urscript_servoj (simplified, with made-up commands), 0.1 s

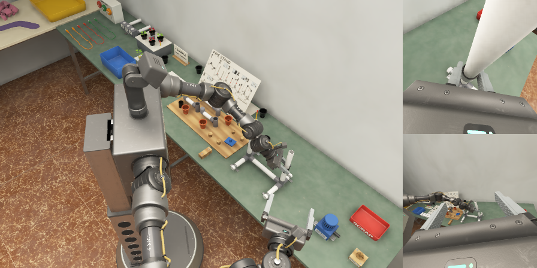R joints 48 97 -36 106 -11 49 -82, 479 -430 1411, 51 85 -11, 85 -52 -7, 110. L joints 66 11 -99 65 -15 -29 -86, 715 9 917, 67 -35 -65, -46 -89 0, 32. Torso joints 868. Base. Camera 149 -856 2294, 10 64 -76, 99 -15 0
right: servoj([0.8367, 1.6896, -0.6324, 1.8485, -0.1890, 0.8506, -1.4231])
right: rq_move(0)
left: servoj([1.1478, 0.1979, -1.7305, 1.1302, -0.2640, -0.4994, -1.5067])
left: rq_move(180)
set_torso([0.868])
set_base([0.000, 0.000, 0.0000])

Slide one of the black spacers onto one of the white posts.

left: servoj([1.0805, 0.1461, -1.7693, 0.9856, -0.1701, -0.4264, -1.5543])
left: rq_move(194)
set_base([0.000, 0.000, -0.0004])
